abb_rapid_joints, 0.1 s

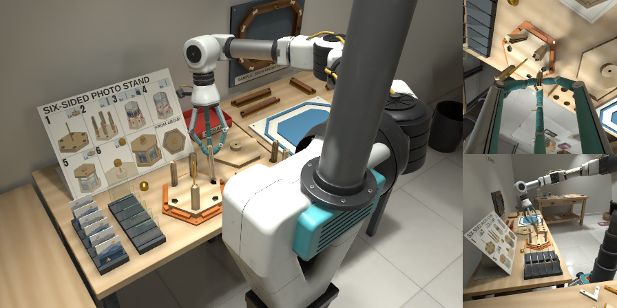R joints 78 42 -90 65 -83 91 -65, 555 -242 144, -27 10 -96, -6 -99 -9, 12, tips 0 -12 199, 11 6 199, -11 6 199. Torso joints 457. Camera -220 324 937, 59 -49 -64, -62 -78 3
MoveAbsJ [78.3,42.2,-90.1,65.0,-83.3,91.3,-65.2], vmax, fine, tool0;
g_MoveTo 12.3;
Set_thumb [0.0,-12.4,199.2];
Set_index [10.7,6.4,198.7];
Set_middle [-11.2,6.1,198.9];
Set_torso [457.0];

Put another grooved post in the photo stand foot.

MoveAbsJ [76.7,41.6,-90.1,62.4,-83.3,90.0,-67.4], vmax, fine, tool0;
g_MoveTo 0.3;
Set_thumb [0.0,-3.5,196.3];
Set_index [4.5,-0.1,195.7];
Set_middle [-4.9,-0.3,196.4];
